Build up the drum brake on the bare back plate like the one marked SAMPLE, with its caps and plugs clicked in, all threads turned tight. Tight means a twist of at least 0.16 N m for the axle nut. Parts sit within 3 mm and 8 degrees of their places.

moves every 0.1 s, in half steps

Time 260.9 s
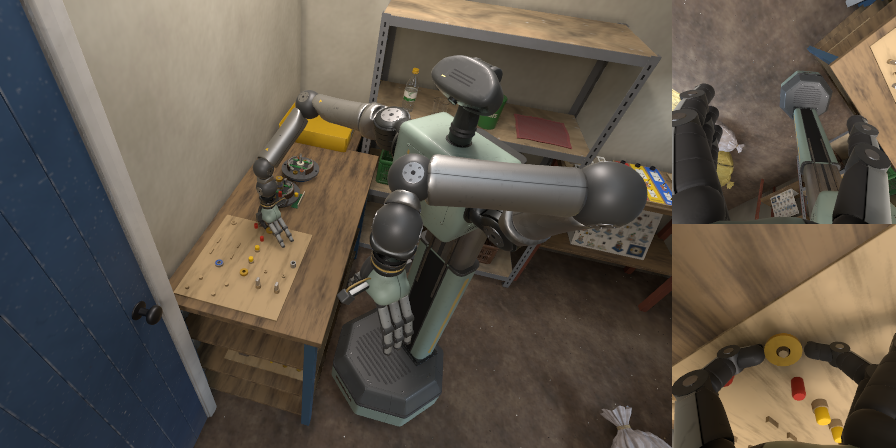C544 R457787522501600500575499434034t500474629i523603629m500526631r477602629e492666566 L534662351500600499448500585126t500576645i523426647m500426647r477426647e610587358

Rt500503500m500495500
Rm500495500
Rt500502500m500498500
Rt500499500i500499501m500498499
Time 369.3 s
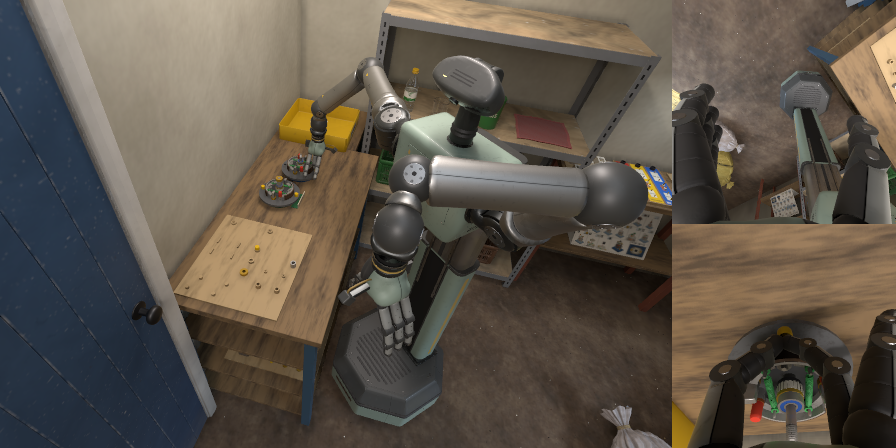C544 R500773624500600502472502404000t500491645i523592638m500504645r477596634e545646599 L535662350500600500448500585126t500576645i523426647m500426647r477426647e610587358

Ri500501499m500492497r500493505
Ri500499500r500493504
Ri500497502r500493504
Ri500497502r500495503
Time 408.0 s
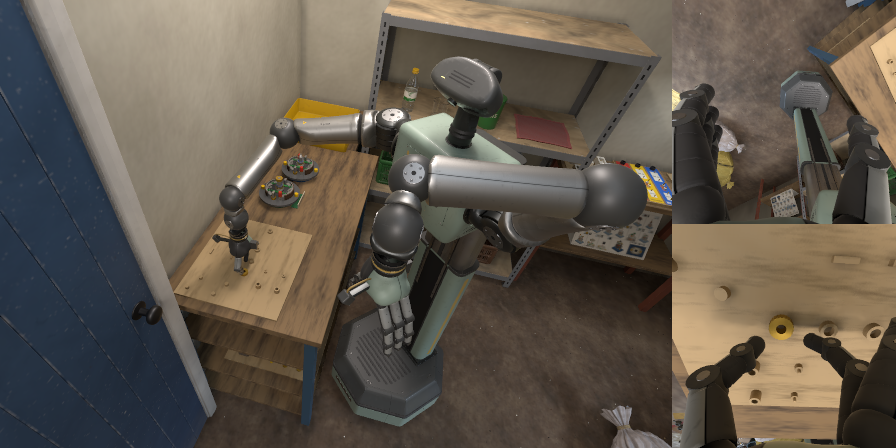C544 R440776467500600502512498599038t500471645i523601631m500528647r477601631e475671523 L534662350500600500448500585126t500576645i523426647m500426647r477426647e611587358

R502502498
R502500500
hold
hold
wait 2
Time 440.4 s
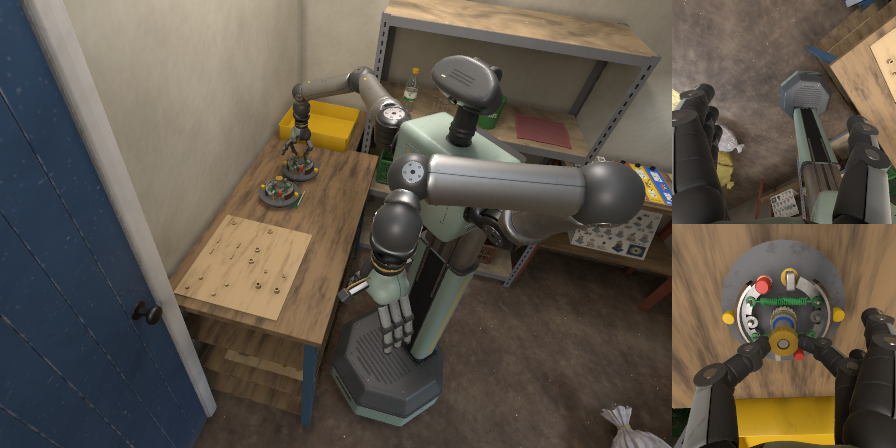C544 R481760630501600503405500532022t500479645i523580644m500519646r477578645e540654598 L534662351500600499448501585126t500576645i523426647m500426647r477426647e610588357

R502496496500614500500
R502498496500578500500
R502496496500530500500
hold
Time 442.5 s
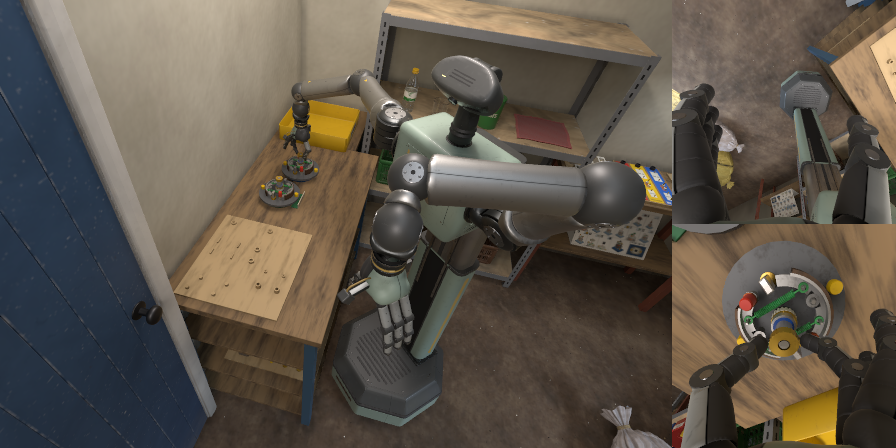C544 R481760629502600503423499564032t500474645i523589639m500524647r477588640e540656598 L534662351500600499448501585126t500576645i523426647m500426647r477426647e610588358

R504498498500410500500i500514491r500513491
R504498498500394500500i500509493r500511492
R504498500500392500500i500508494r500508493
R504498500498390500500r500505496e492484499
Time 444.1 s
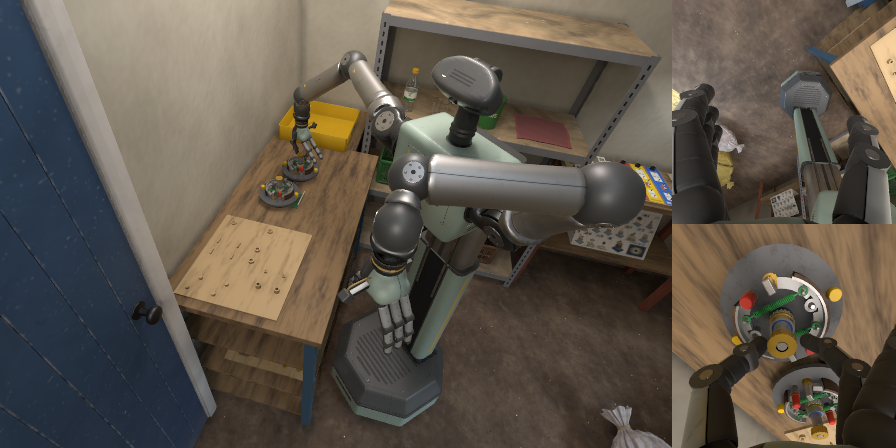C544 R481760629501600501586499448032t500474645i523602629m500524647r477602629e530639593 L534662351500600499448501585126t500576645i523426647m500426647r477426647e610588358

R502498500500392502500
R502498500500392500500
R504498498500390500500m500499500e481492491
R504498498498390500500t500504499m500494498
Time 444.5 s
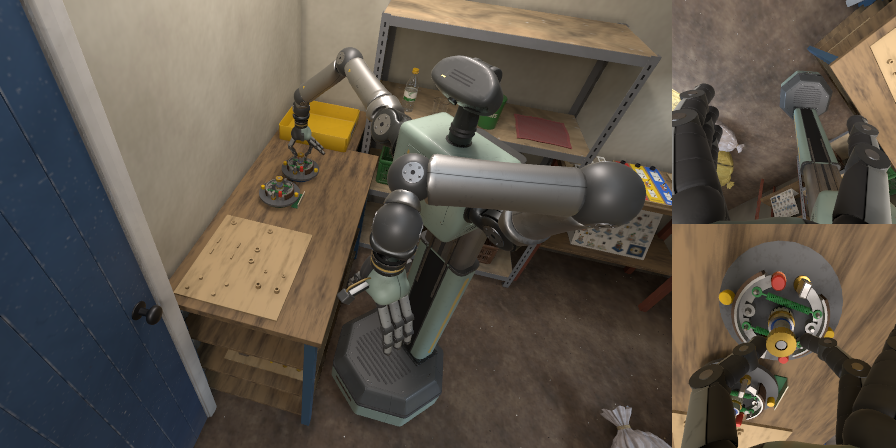C544 R481760629502600501598498518032t500474645i523602629m500524647r477602629e526636591 L534662351500600499448501585126t500576645i523426647m500426647r477426647e610588358

R502496500498402502500t500508498i500496503m500488497r500496503
R504498500500442502500t500513496i500493506m500482494r500493506
Rt500513496m500483494
R502496500500498500500t500514496i500494505m500482494r500494505
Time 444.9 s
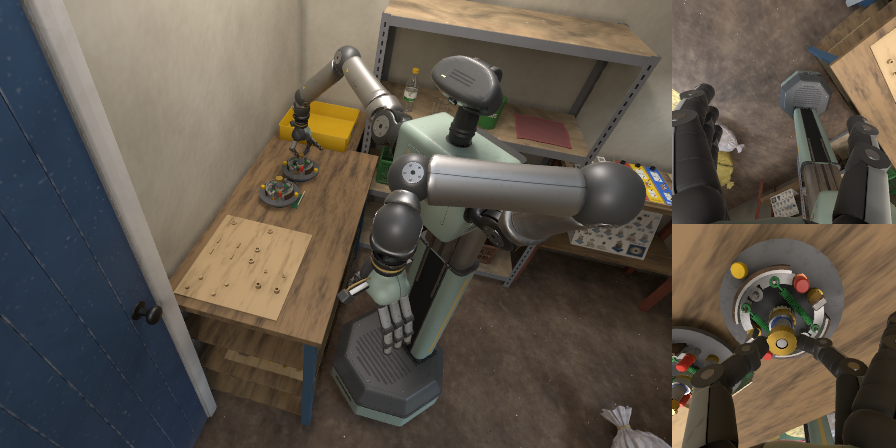C544 R481760629502600501579498561024t500477644i523597634m500518645r477597634e524634590 L534662351500600499448501585126t500576645i523426647m500426647r477426647e610587357

R502496502500512500500i500494505r500494505
R502498502500550500500i500493505m500482493r500493505
R504498502502588500500
R504498502502604500500
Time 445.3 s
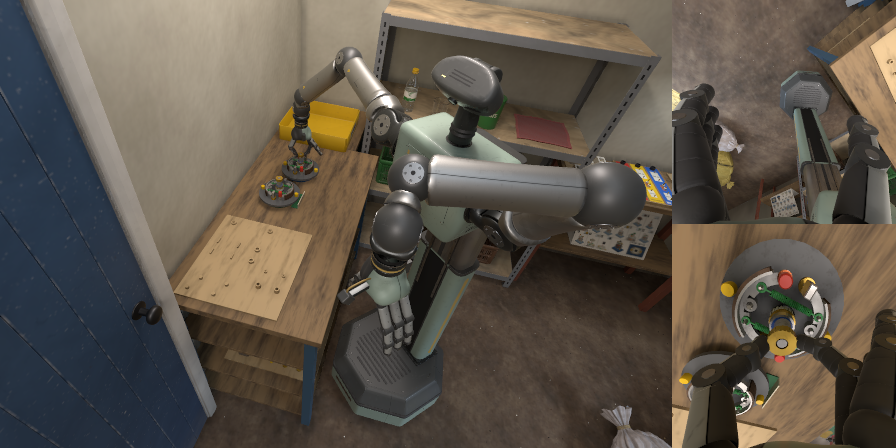C544 R481760629502600501598498521023t500477645i523590639m500518646r477590639e525635591 L534662350500600500448500585126t500576645i523426647m500426647r477426647e610587357

R504498502500608500500i500497502r500497502e521518513
R504498502500608500500
R504498504502608500500
R506498504502608500500
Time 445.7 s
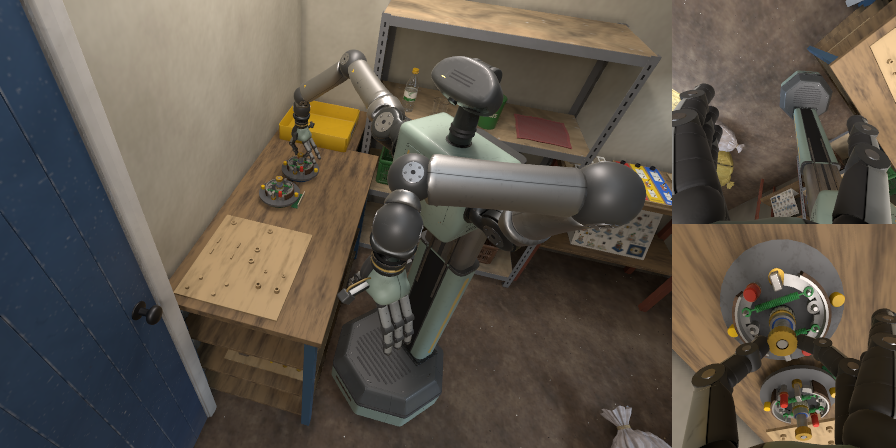C544 R481760629500600501583500444023t500477645i523588641m500518646r477588641e529638593 L534662351500600499448501585126t500576645i523426647m500426647r477426647e610588358

R506498504500608500500
R506498504500608498500e519524511
R506498502500606498500
R506498502502608498500
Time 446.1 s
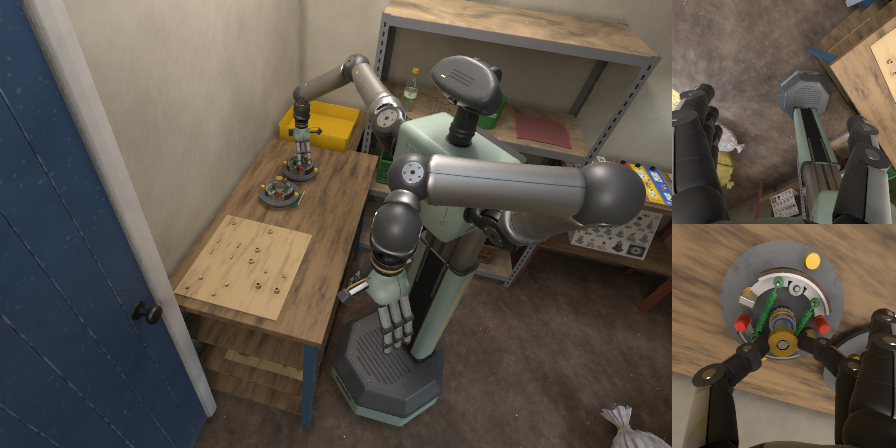C544 R481760629500600501527501404023t500478644i523587641m500518646r477587641e533642595 L534662351500600499448501585126t500576645i523426647m500426647r477426647e610587358

R508498501502610500500
R508498501500608500500
R506498500500606498500
R506498500500608498500
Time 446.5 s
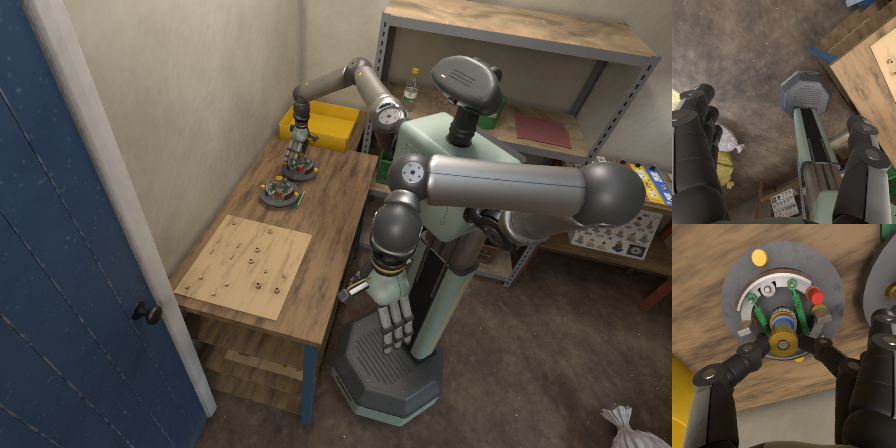C544 R481760629500600502440502420023t500478644i523587641m500519646r477587641e536646596 L534662351500600499448501585126t500576645i523426647m500426647r477426647e610588357

R506498500500598500500e512526505
R506498498500558500500
hold
hold
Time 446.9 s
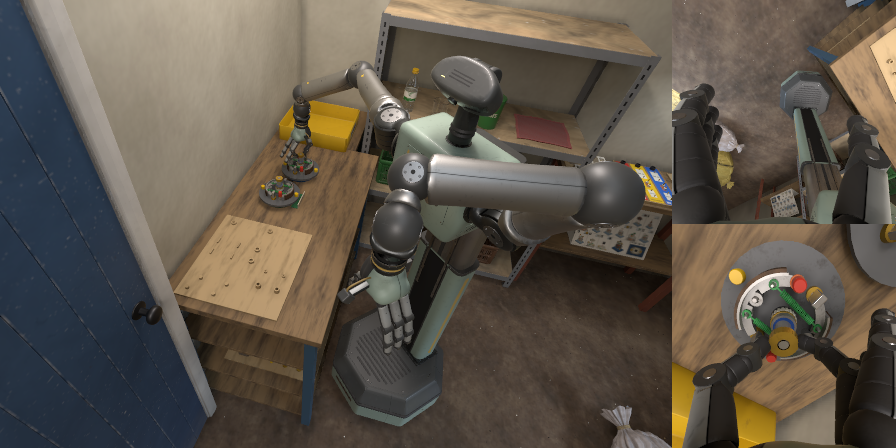C544 R481760629500600502416501446023t500478644i523587641m500519646r477587641e538649597 L534662351500600499448501585126t500576645i523426647m500426647r477426647e610588358

R506498498500504500500
R506498498500518500500t500514495m500477491
R504496500500530500500t500515494m500476490
R504496500500538500500
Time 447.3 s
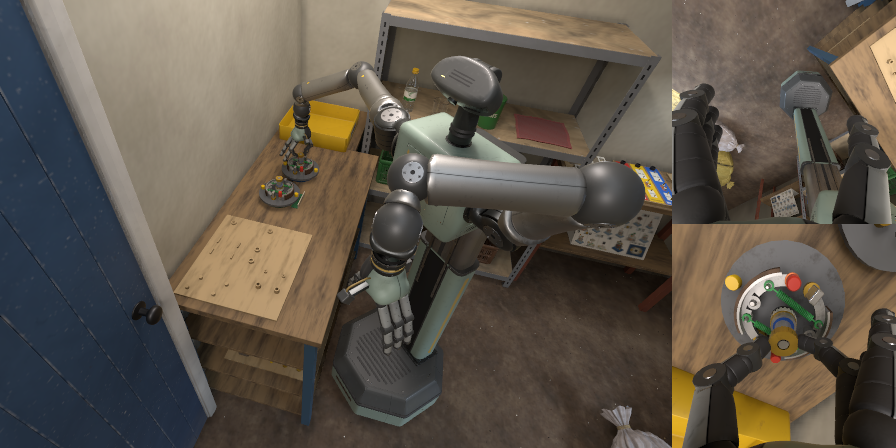C544 R481760629500600502410501457023t500478644i523587641m500519646r477587641e539649597 L534662351500600499448501585126t500576645i523426647m500426647r477426647e610588358

R504498498500540500500i500499500
R504498498500540500500t500512496m500480492r500499500
R504496498500540500500t500510496i500499501m500482493
R504496498500540500500t500512496i500496502m500480492r500499501
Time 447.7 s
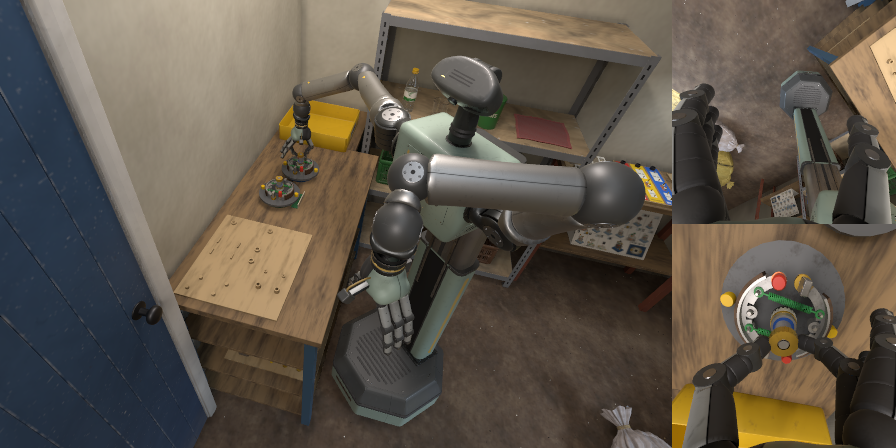C544 R481760629500600503401500490023t500478644i523587641m500519646r477586641e539651598 L534662351500600499448501585126t500576645i523426647m500426647r477426647e610588358

R504498498500538500500t500514495i500496502m500477490r500496502
R504498498500540500500t500515495i500502499m500476490r500496502
R502496498500540500500r500502499
R502496498500540500500
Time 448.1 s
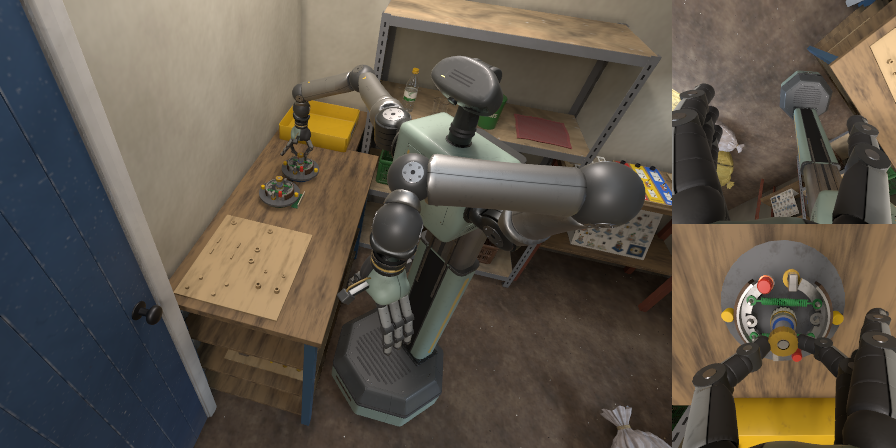C544 R481760629500600503401500516023t500478644i523584643m500519646r477581645e540652598 L534662351500600499448501585126t500576645i523426647m500426647r477426647e610588358

R502498500500500500500
hold
hold
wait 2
R504496498500502500500
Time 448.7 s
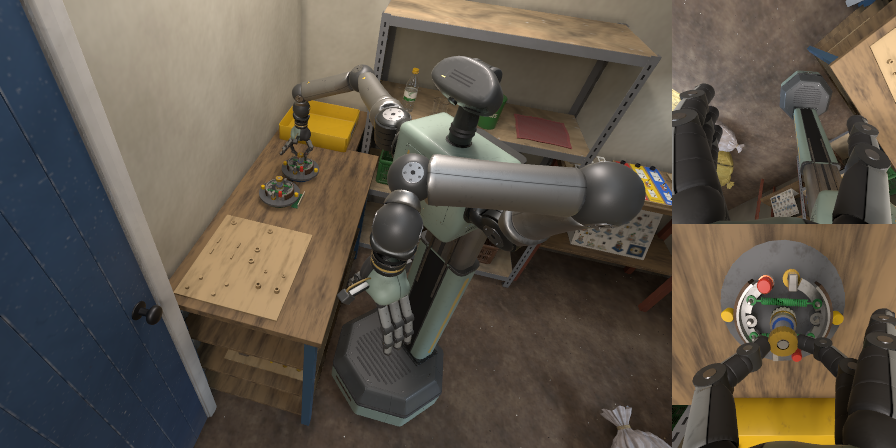C544 R481760629501600503401500516023t500478645i523587641m500519646r477587641e539652598 L534662351500600499448500585126t500576645i523426647m500426647r477426647e610588358

R504498498500512500500t500516494m500476489
R504498498500524500500m500475489
R504496496500528500500
R504498498500528500500m500475489
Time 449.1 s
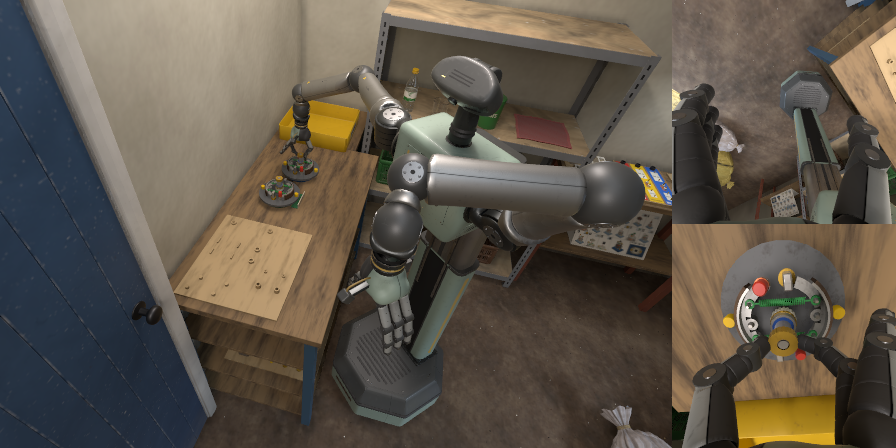C544 R481760629501600503404500530023t500478644i523587641m500519646r477587641e540653598 L534662351500600499448501585126t500576645i523426647m500426647r477426647e610588358

R504498498498528500500
R504498496498528500500
R502498496500518500500
hold
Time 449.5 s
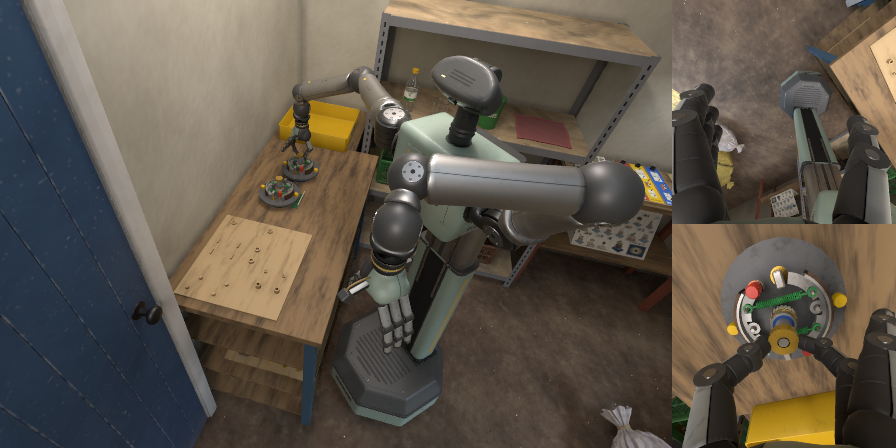C544 R482760630501600503411500546022t500479644i523587641m500519646r477587641e540654598 L534662351500600499448501585126t500576645i523426647m500426647r477426647e610588358

hold
R499496492500514500500
R499496492500528500500
R500498494498532502500
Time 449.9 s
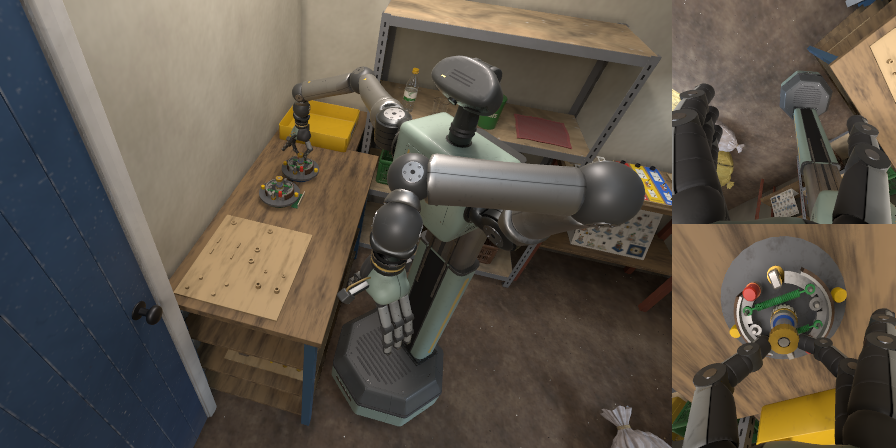C544 R482760630502600504416499555022t500479644i523587641m500519646r477587641e540654598 L534662351500600499448501585126t500576645i523426647m500426647r477426647e610588358

R498498494498528502500
R497496492500518500500
R498496494500506500500
hold
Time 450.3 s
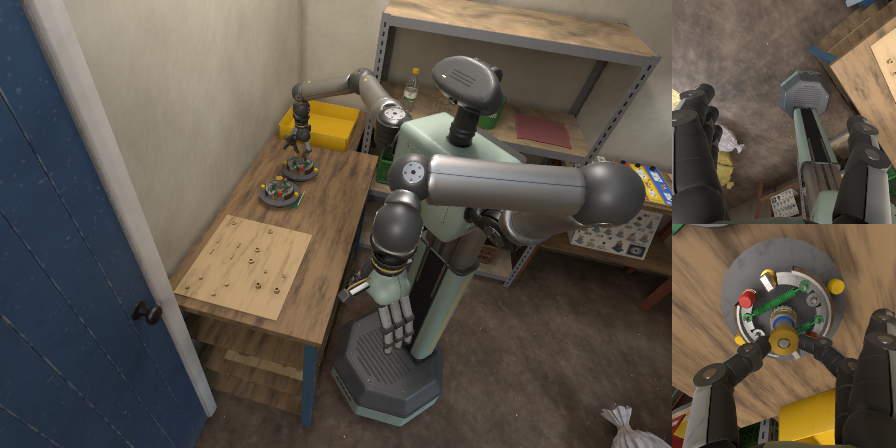C544 R482760630502600503425499566022t500479644i523587641m500519646r477587641e540655598 L534662351500600499448501585126t500576645i523426647m500426647r477426647e610588358

hold
R500498494498512502500
R500498494498526502500
R500496496500530500500e496514502
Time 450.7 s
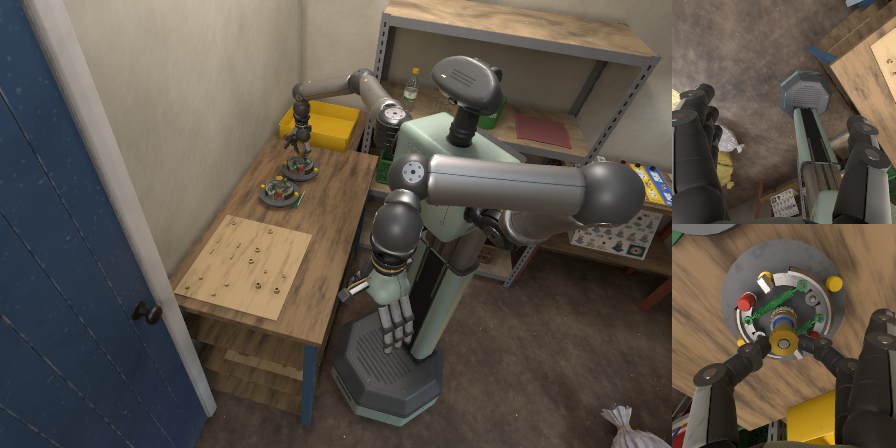C544 R482760629501600503432499573022t500479644i523587641m500519646r477587641e541656598 L534662351500600499448501585126t500576645i523426647m500426647r477426647e610588358

R500496496500530500500
R500498496500530500500
R500498498500528500500
R502496498500518500500
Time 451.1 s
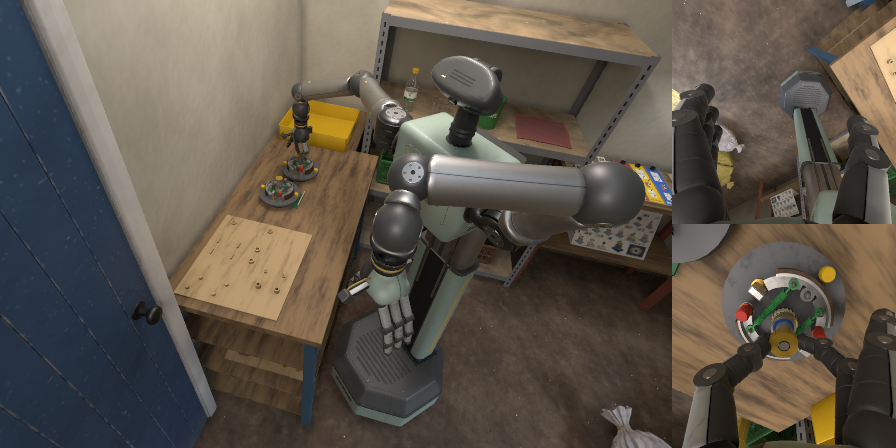C544 R481760629502600503449499586022t500479644i523587641m500519646r477587641e541658598 L534662351500600499448501585126t500576645i523426647m500426647r477426647e610588358

hold
hold
R504498500500490500500
R504498500500480500500t500511496i500501499m500481492r500501499
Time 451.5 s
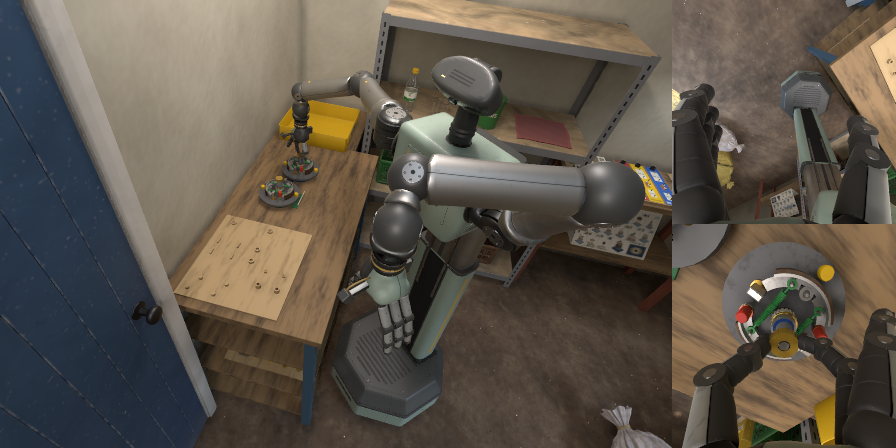C544 R481760629502600502448499585022t500479644i523587641m500519646r477587641e541658598 L534662351500600499448501585126t500576645i523426647m500426647r477426647e610588358

R504498500500486500500t500504499i500501500m500493498r500501500
Rt500499500m500501500
Ri500501499r500501499
Rt500499500m500501500
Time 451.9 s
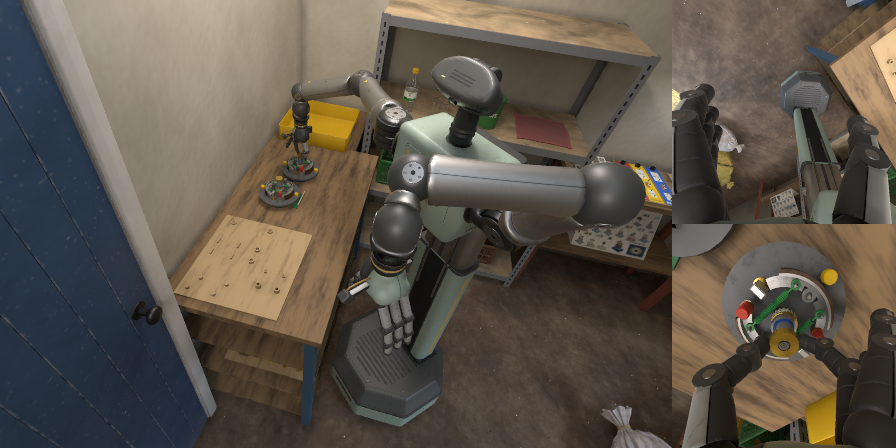C544 R481760629502600503443499582025t500478644i523587641m500521646r477587641e540657598 L534662351500600499448500585126t500576645i523426647m500426647r477426647e610588358

Rt500499500i500499501r500499501
Rt500497500i500498502m500502500r500498502
R502496498i500499501r500499501
Ri500501500r500501500
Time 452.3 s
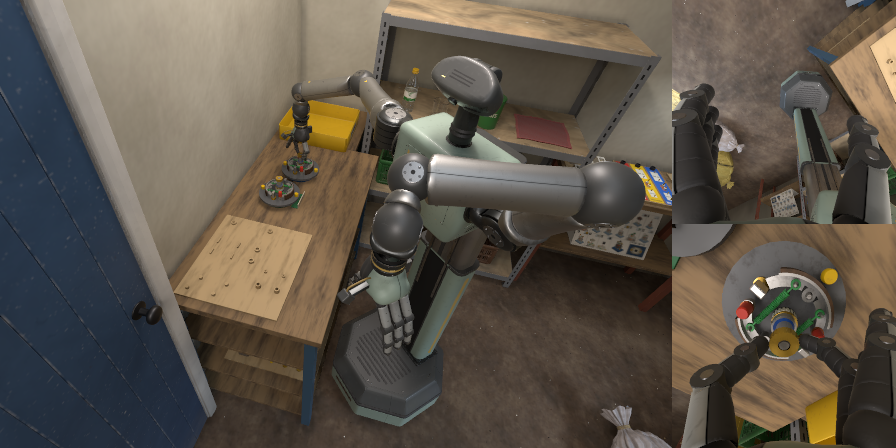C544 R481760629502600502443499582030t500475645i523586642m500523646r477586642e540657598 L534662351500600499448501585126t500576645i523426647m500426647r477426647e610588358

Ri500507495m500502500r500507495
Rt500499500i500510493r500510493
Ri500508494r500508494
hold
Rt500499500i500508493r500508493
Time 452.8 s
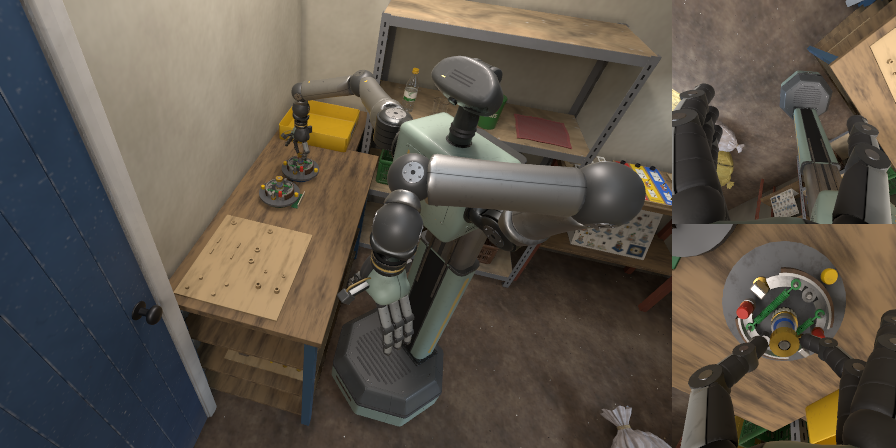C544 R481760629502600502443499582032t500474645i523594636m500524646r477594636e541657598 L534662351500600499448501585126t500576645i523426647m500426647r477426647e610588358

Ri500508493m500501500r500508493
Rt500501500i500507494m500499500r500507494
R502498500t500504500m500496500
R502498502498500502500
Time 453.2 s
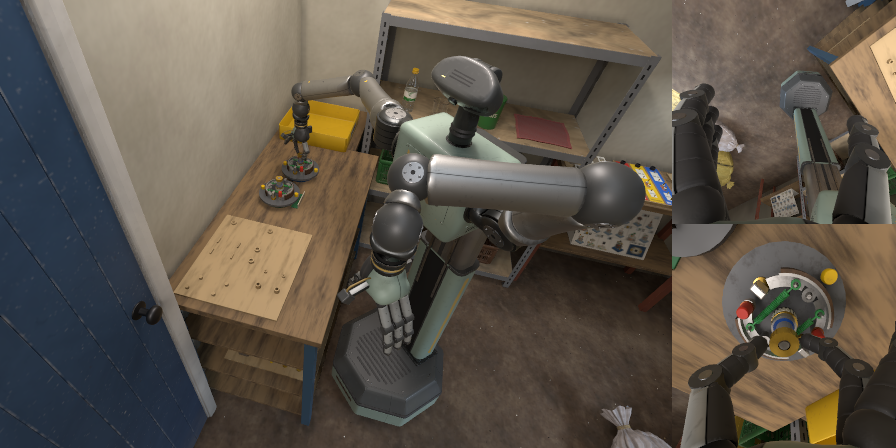C544 R481760629502600502443499582031t500475645i523602630m500524646r477602630e540657598 L534662351500600499448501585126t500576645i523426647m500426647r477426647e610588358

Rt500504500m500496500
R504498500500502500500t500504500m500496500
R502498500500512500500t500499500m500496500
R502498500500522500500t500502499m500497499
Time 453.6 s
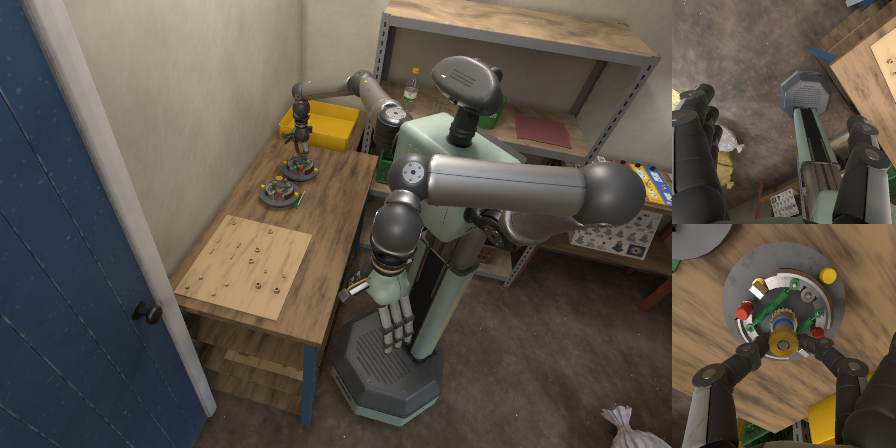C544 R481760629501600502446499584025t500477645i523602629m500520646r477602629e540658598 L534662351500600499448500585126t500576645i523426647m500426647r477426647e610588358

R502498500500526500500t500509497i500496503m500487495r500496503
R504498500500526500500t500517494i500494505m500478491r500494505
R504498500500526500500t500519493i500494505m500475489r500494505
R504498500500526500500i500494505r500494505
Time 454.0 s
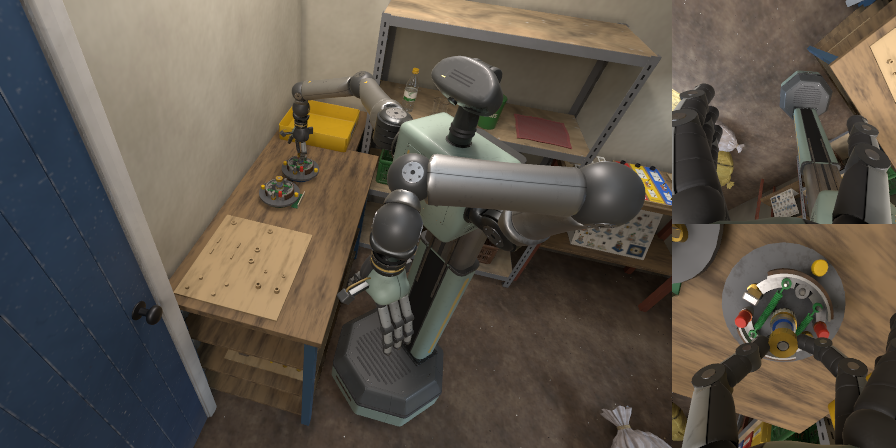C544 R481760629501600501464499593024t500477645i523598633m500519646r477597633e541659598 L534662351500600499448501585126t500576645i523426647m500426647r477426647e610588358

R504498500500518500500i500494505r500494505
Ri500493505m500475489r500493505
Ri500493504r500493504
Ri500493504r500493504
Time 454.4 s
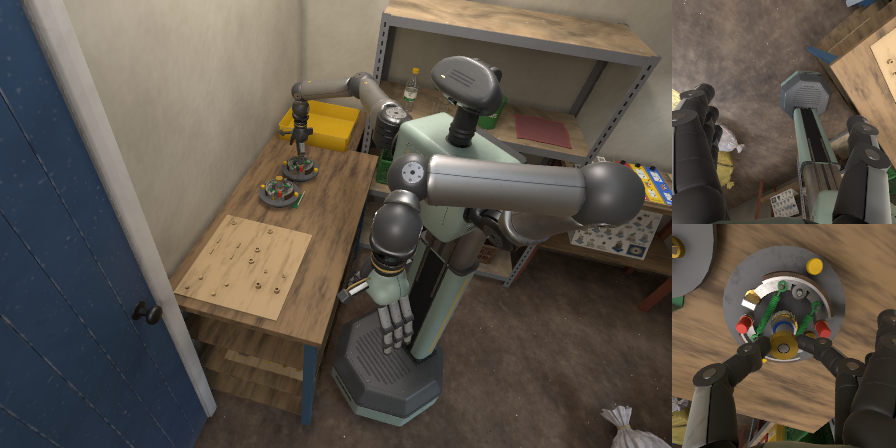C544 R480760629501600501471499596022t500479644i523590639m500519646r477590639e541659598 L534662351500600499448501585126t500576645i523426647m500426647r477426647e610588358

Ri500493504r500493504
Ri500493504r500493504
Ri500493504r500493504
hold
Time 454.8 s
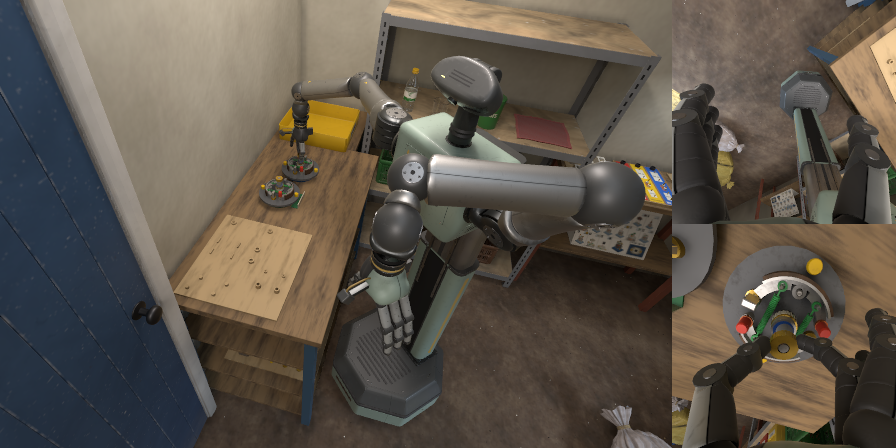C544 R480760629501600501471499596022t500479644i523582643m500519646r477582643e541659598 L534662351500600499448501585126t500576645i523426647m500426647r477426647e610588358

R508498501502502500500
R508498501502514500500
R508498501500526500500
R510498501500530500500
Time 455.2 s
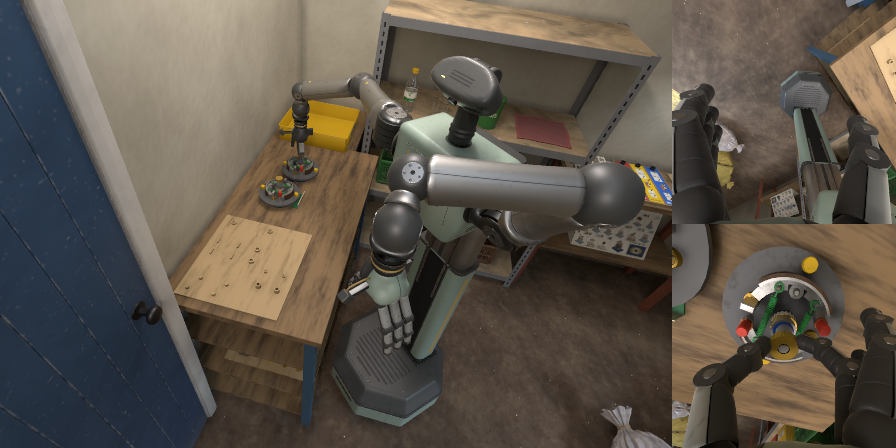C544 R480760629500600502481498598021t500479644i523580645m500518646r477579645e541660598 L534662351500600499448501585126t500576645i523426647m500426647r477426647e610588358

R510498501500530498500
R510496501500520498500
hold
R512498499500502500500
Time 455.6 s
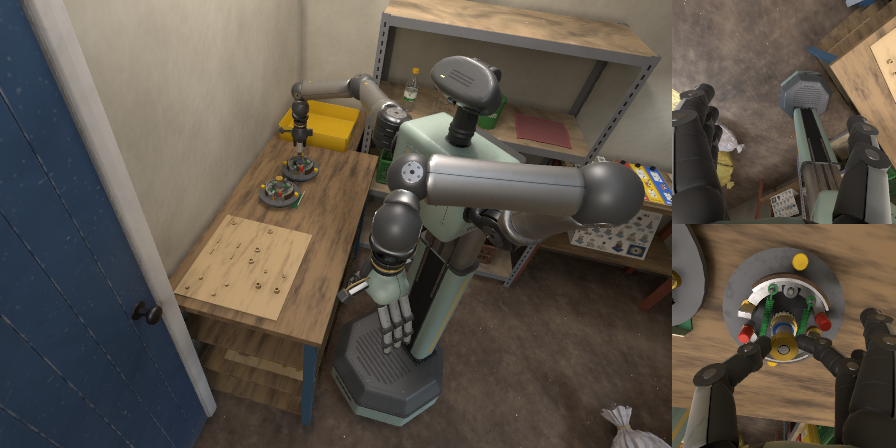C544 R480760629501600502494498600021t500479644i523579645m500519646r477579645e541660598 L534662351500600499448501585126t500576645i523426647m500426647r477426647e610588358

hold
hold
R512498501500490498500
R512498499500480498500t500512496i500499500m500481493r500499500
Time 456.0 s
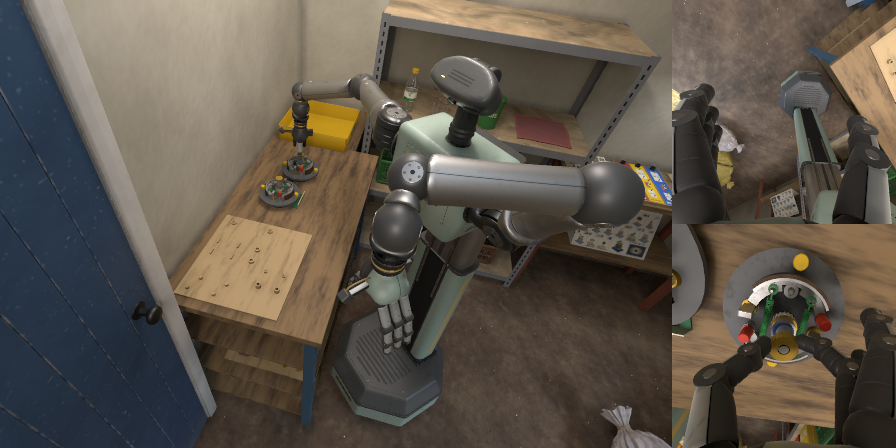C544 R480760629500600502491498600021t500479644i523579645m500518646r477579645e541660598 L534662351500600499448501585126t500576645i523426647m500426647r477426647e610588358

R512498501500486498500t500504499m500493498e500506498
Rt500499500i500501500m500501500r500501500e500506498
R512498501i500501500r500501500
Rt500499500m500501500
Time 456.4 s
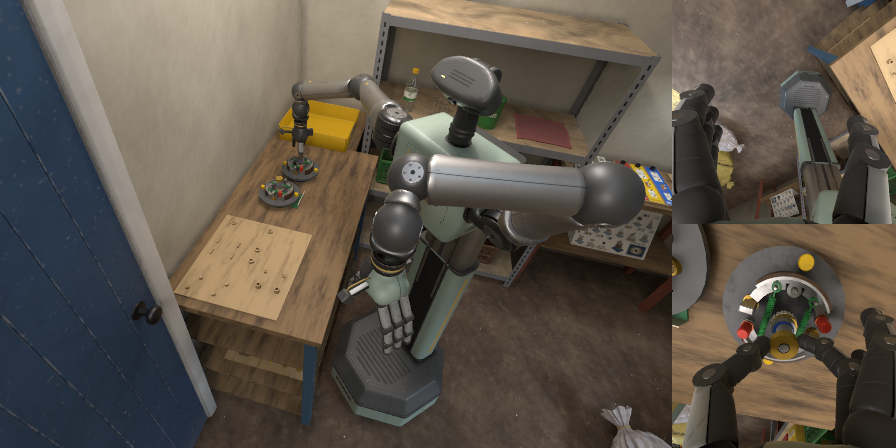C544 R481760629501600502485498599026t500478644i523580645m500521646r477580645e541661598 L534662351500600499448501585126t500576645i523426647m500426647r477426647e610588358

Rt500499500
Rt500498500m500502500
Rt500497499
hold
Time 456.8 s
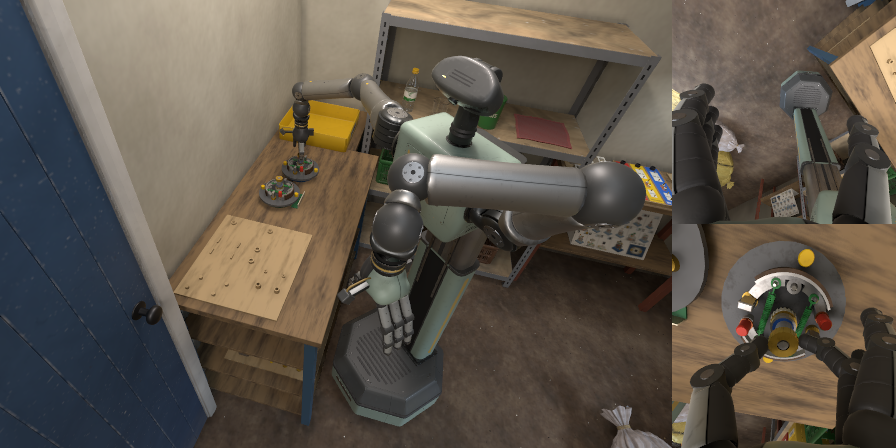C544 R481760629501600502485499599029t500475644i523580645m500522646r477580645e541661598 L534662351500600499448501585126t500576645i523426647m500426647r477426647e610588358

hold
Rt500499500i500509495m500502500r500509495
Rt500499501i500516490r500516490
Ri500517489m500502500r500517489
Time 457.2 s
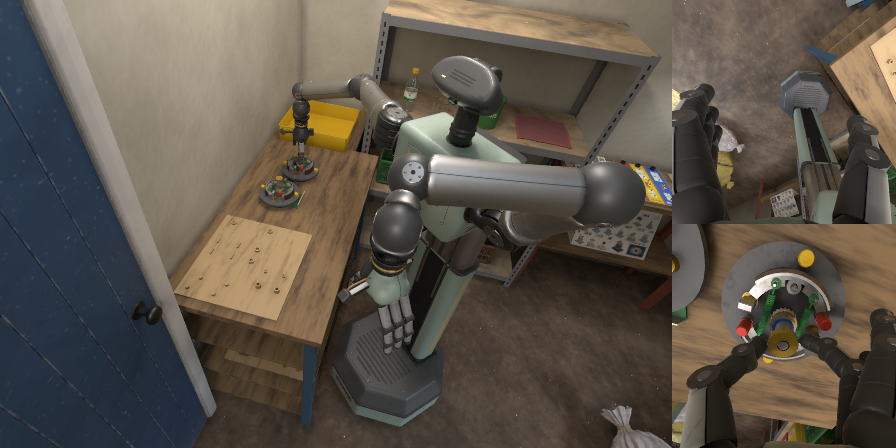C544 R481760629501600502485498599033t500473644i523590639m500524646r477590639e541661598 L534662351500600499448501585126t500576645i523426647m500426647r477426647e610588358

Ri500514490r500514490
Ri500509493r500509493
R502496500i500506495r500506495
R504492498
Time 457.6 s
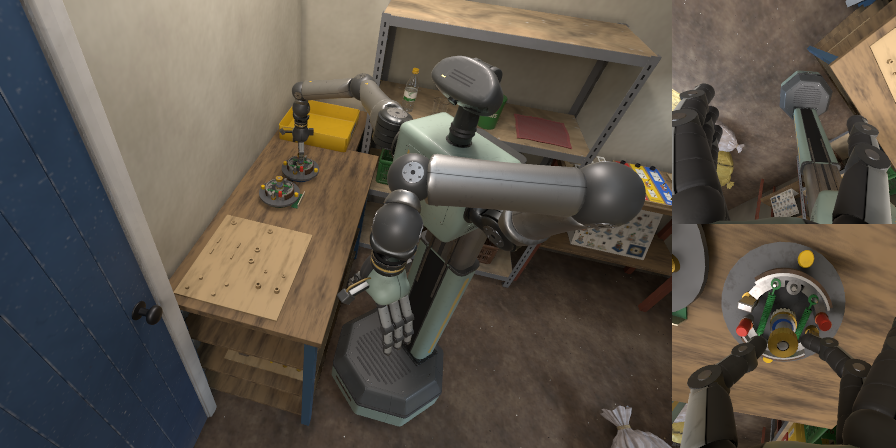C544 R481760629501600502485498599034t500473645i523601631m500525646r477601631e541661598 L534662351500600499448501585126t500576645i523426647m500426647r477426647e610588358

R506486496t500498500m500502500
R508472493t500494500i500501499m500506500r500501499
R509456489t500491500m500509500e518478503
R513440485t500489500m500511500e522464504
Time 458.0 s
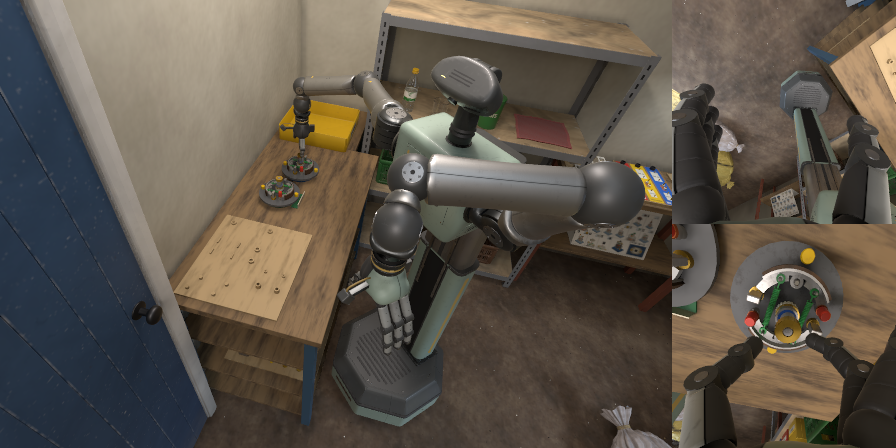C544 R482755628501600502485498599043t500469645i523602630m500530646r477602630e544658599 L534662351500600499448501585126t500576645i523426647m500426647r477426647e610588358

R517430481t500488500m500512500e527450506
R520424474t500487500m500512500e528444502
R520422472t500487500m500512500e530442500
R520424474t500487500m500512500e526442496
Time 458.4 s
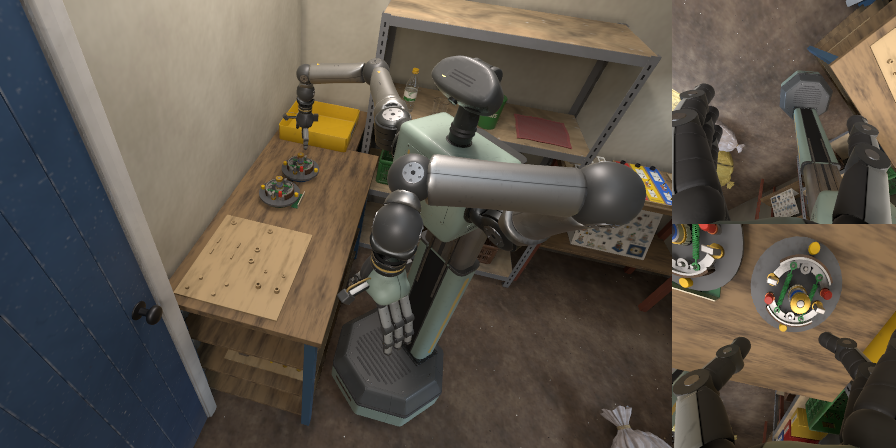C544 R486736622501600502485498599073t500454645i523602629m500545647r477602629e552646599 L534662351500600500448501585126t500576645i523426647m500426647r477426647e610588357

R517428479t500489500m500510500e518438493
R513438483e513444491
R511450487e507450489
R507468491e503466492
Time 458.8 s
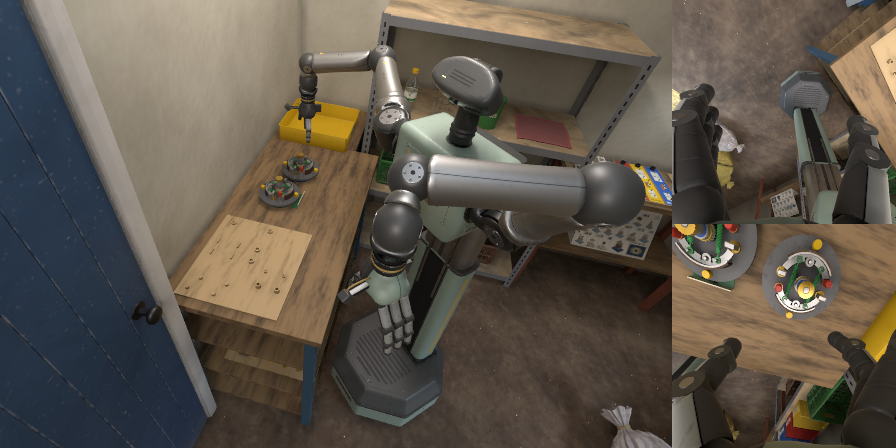C544 R488725619501600502485498599088t500446645i523603629m500552647r477602629e555634598 L534662351500600499448501585126t500576645i523426647m500426647r477426647e610588358

R506482496e500478494
Re498486496
R504496500
hold
